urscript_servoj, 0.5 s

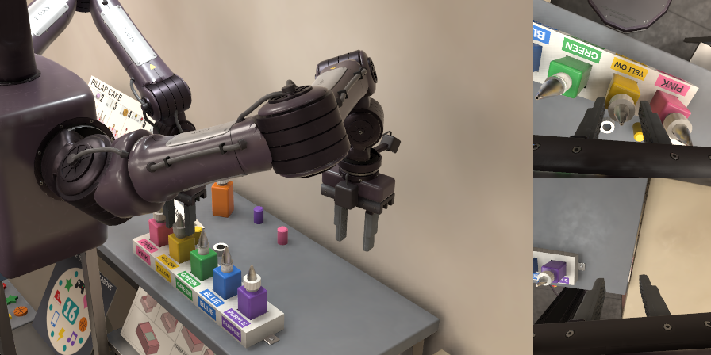R joints 133 56 -131 105 -81 21 119, 465 -323 247, 0 0 -100, 23 -97 0, 42. L joints 120 18 -134 120 -48 10 -161, 382 90 112, 0 0 -100, -27 96 0, 42. Torso joints 806. Base. Camera -328 -1072 920, 56 69 -46, 78 -63 0
servoj([2.3246, 0.9743, -2.2803, 1.8282, -1.4182, 0.3661, 2.0709]) # right
rq_move(157) # right
servoj([2.0978, 0.3212, -2.3382, 2.0903, -0.8415, 0.1737, -2.8015]) # left
rq_move(158) # left
set_torso([0.806])
set_base([0.000, 0.000, 0.0000])

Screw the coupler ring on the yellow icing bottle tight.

servoj([2.0225, 0.3737, -2.2520, 2.0790, -0.9438, 0.1345, -2.1822]) # left
set_base([0.000, 0.000, -0.0003])
